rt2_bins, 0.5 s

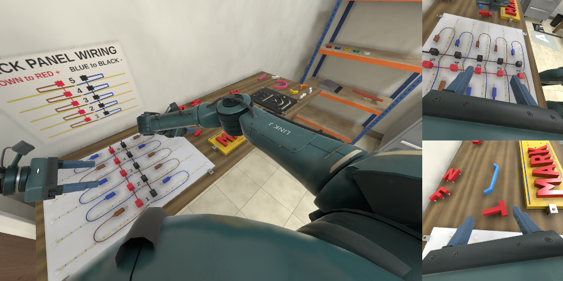R 616 -94 80, 45 -66 -60, -82 -57 1, 80. L 451 240 120, 22 -77 -60, -96 -28 0, 77. Base. Head -20 46. Camera 105 -28 506, 65 -24 -72, -35 -94 0

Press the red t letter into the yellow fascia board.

0 138 114 118 127 126 132 69 128 128 128 128 128 128 76 128 128 128 128 128
